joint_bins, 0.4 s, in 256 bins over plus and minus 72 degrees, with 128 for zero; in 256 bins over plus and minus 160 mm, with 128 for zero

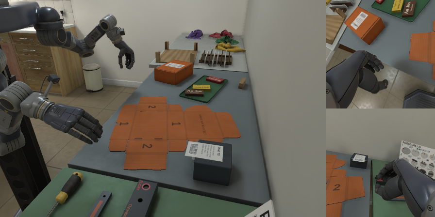R joints -25 -4 57 137 24 -71 12, 426 -301 157, 55 20 -81, 78 -48 41, 16, tips 16 35 121, 21 64 124, 4 69 124, -12 72 122, -27 75 109. L joints 79 66 -65 119 60 -109 66, 384 336 152, -13 -28 -95, -73 -62 28, 32, tips 15 -23 124, 21 -70 125, 4 -71 125, -12 -72 122, -27 -74 109. Torso joints 572. Base. Camera 665 -838 539, -6 87 -48, 100 6 -1

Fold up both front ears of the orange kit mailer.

160 171 122 110 131 70 120 93 127 117 131 128 135 129 128 130 129 128 128 128 128 128 128 116 135 119 125 133 128 162 92 128 130 128 128 127 128 128 127 128 128 128 128 128 128 128 128 128 128 128
